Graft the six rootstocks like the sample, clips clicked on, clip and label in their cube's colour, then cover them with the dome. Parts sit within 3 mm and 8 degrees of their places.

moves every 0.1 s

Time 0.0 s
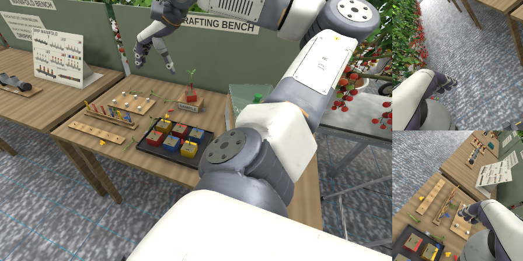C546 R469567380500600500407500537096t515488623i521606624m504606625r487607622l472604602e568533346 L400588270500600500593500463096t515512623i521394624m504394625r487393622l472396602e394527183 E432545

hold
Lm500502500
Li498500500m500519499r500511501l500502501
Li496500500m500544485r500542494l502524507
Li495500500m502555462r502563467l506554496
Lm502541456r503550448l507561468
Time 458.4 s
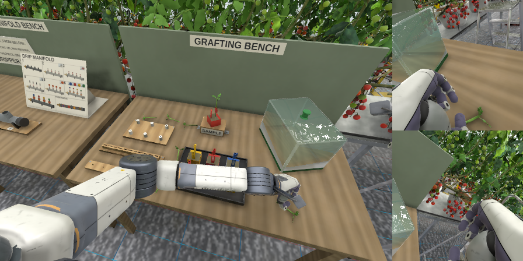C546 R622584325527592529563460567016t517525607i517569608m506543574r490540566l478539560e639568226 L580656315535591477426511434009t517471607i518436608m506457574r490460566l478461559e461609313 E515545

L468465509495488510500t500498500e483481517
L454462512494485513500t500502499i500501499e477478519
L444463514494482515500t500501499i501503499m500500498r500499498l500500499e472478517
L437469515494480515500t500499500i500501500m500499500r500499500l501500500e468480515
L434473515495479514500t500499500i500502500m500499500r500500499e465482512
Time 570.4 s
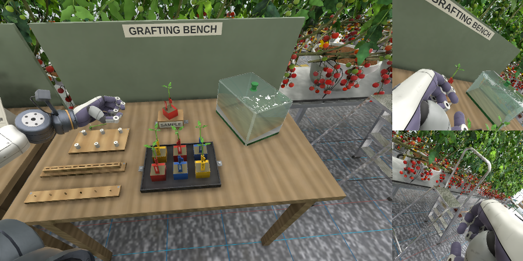C546 R629584316529592527567460563005t517532606i518562608m507543574r490540566l478539560e639567216 L443596362594534505503507400006t517468606i518438608m506457574r490460566l479461559e367581260 E519545

hold
B500500496
B500500485
B500500469
B500500454
B500500441
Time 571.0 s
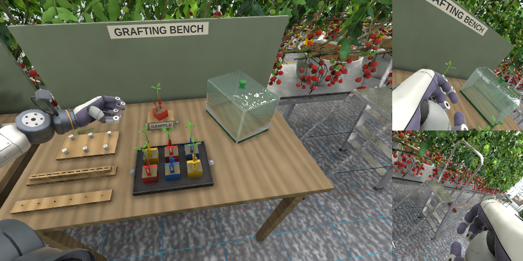C546 R629584316529592527567460563005t517532606i518562608m507543574r490540566l479539560e639567213 L443596362594534505503507400006t517468606i518438608m506457574r490460566l479461559e368581262 E519545

B500500432
B500500427
B500500428
B500500433
B500500441
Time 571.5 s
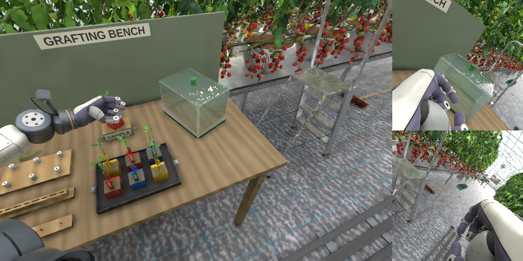C546 R628584316529592527567460563005t517532606i518562608m507543574r490540566l479539560e639567216 L443596362594534505503507400006t517468606i518438608m506457574r490460566l479461559e367581260 E519545

B500500453
B500500468
B500500485
L499500500
hold
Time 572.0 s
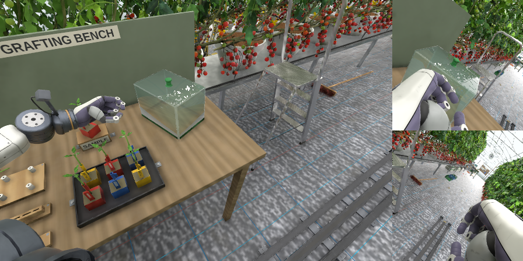C546 R628584316529592527567460563005t517532606i518562608m507543574r490540566l479539560e639567216 L443596362594534505503507400006t517468606i518438608m506457574r490460566l479461559e367581260 E519545

hold
hold
hold
E506500
E526500
E556500
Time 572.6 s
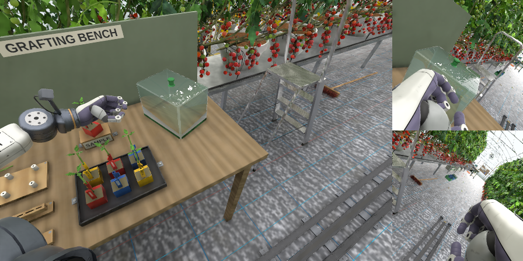C546 R631584313530592526568460561005t517532606i518562608m507543574r490540566l479539560e639567213 L446596364594534502500507400006t517468606i518438608m506457574r490460566l479461559e368581263 E520545

E583500
E593500
E580500
E551500
hold
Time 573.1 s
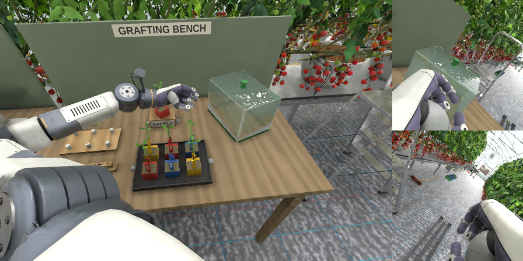C546 R653584255538592513587460529005t517532606i518562608m507543574r490540566l479539560e621567159 L503596374587534466461507408006t517468606i518438608m506457574r490460566l479461559e392581312 E543545

hold
hold
hold
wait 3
L499501501501500501500
L497502503502501503500
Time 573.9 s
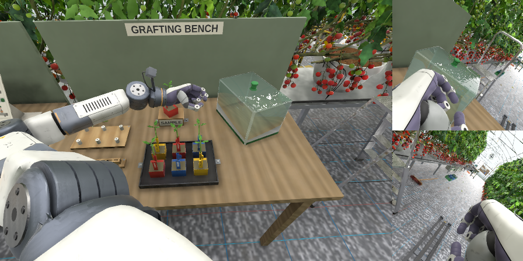C546 R654584250538592512588460527005t517532606i518562608m507543574r490540566l479539560e619567156 L508597374586535463458507409006t517468606i518438608m506457574r490460566l479461559e394581315 E545545

L495504507504501505500e501501501
L492506511506501508500e502503502
L488509515508501510500e502503502
L483512519509501514500e502501503
L477515524510501517500e503501504
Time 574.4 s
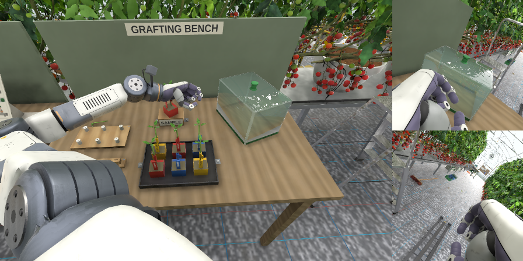C546 R654584250538592512588460527005t517532606i518562608m507543574r490540566l479539560e619567156 L502601380578553466455510411006t517468606i518438608m506457574r490460566l479461559e395582316 E545545

L471516529511499520500e504503504
L464518535511497523500e504502505
L455518540510494526500e504501505
L446518544508491528500e505500507
L437516546506488530500e505500507
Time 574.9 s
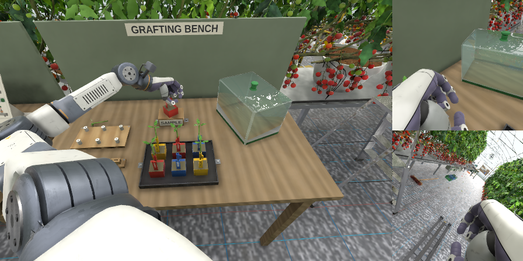C546 R654584250538592512588460527005t517532606i518562608m507543574r490540566l479539560e619567156 L483610397556581480457508410006t517468606i518438608m506457574r490460566l479461559e397583319 E545545

L427513546505484531500e505501507
L418509544503481532500e505501506
L399510546501473531500e504502504
L519506493497507491500t500499500i497496501e500498501 B500500499
hold
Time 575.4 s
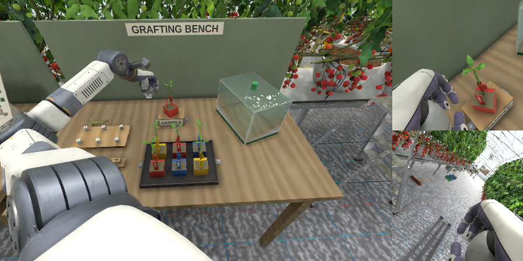C546 R655583250539591511587460527005t517532606i518562608m507543574r490540566l479539560e622567154 L465614408532594491467503406006t517467606i518437608m506457574r490460566l479461559e401583319 E545545

Li500501500
hold
Li502511498
L516493484i502514497
Li503516497
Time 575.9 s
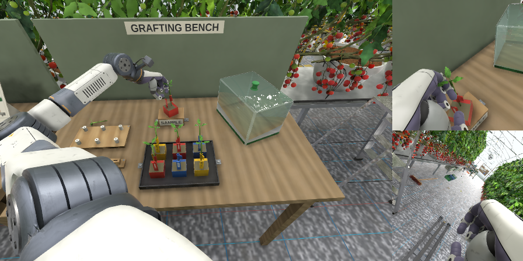C546 R655583250539592511587460527005t517532606i518562608m507543574r490540566l479539560e621567153 L468613407539591487468500405009t517467606i517430609m506456574r490460566l479461559e401582319 E545545

L517493484i503517496
R506499493e500496500 L517489484t500499499i503518495e499497498
R505490493e500488500 L517481484i503519495e499489498
R504480493e500480500 L517471483i503519494e499481498
R504475492e500475501 L517460483i503520494e499476498
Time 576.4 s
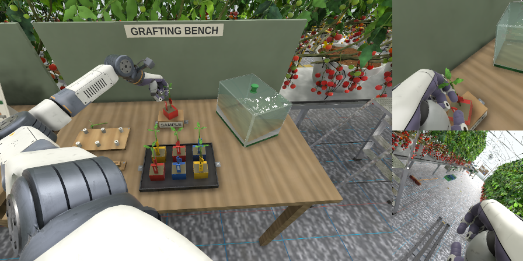C546 R654583249539592511588460527005t517532606i518562608m507543574r490540566l479539560e621566152 L468616406538591484468497405006t517466605i517434609m506457574r490460566l479461559e400582318 E545545

R505474489e500474501 L517450482e499475498
R505505486e499494498 L504490488502500500500t500504501i503517493e500494499
Re499510499 L505491487504500499500e500511499
Lt500503501i503514492
Li502512494
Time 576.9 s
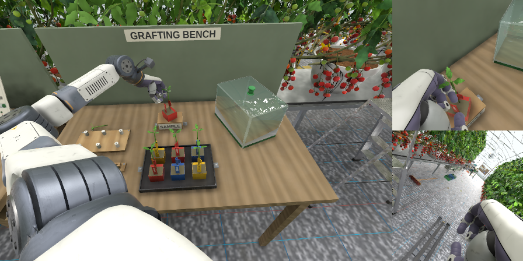C546 R654585250538592511588460527005t517532606i518562608m507543574r490540566l479539560e619567154 L465618408537590478471489405008t517470606i518438607m506457574r490460566l479461559e399579322 E545545

Li503515493
Lt500499500i501508497
L504485487t500498500i501505499
L501482488507501501500
L492480489508497504500i501508499
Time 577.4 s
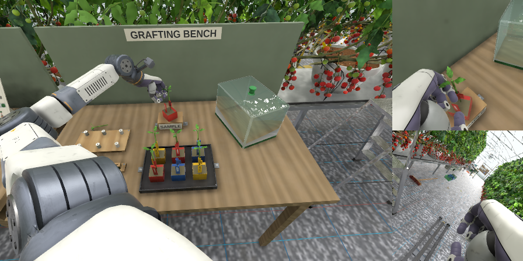C546 R654585249538592511588460527005t517532606i518562608m507543574r490540566l479539560e619567153 L464618406535591479471490405007t517468606i517436608m506457574r490460566l479461559e399580320 E545545

L479480490510492508500
L463487491510487512500i501509497
L450498496509484515500i501508497
L439515502505482516500i500498500
L435522508503481516500
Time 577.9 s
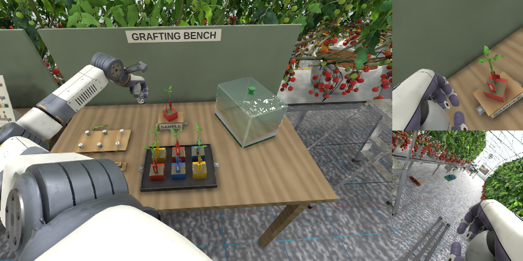C545 R654585250538592512588460527005t517532606i518562608m507543574r490540566l479539560e619567156 L442618408517598495495496400003t517468606i519443606m506457574r490460566l479461559e395585315 E545545

L434524507502481516500i499496501e492502486
L435522504501482516500i499496501
L435522503500482516500
L436523505499482516500
L437527507498482517500
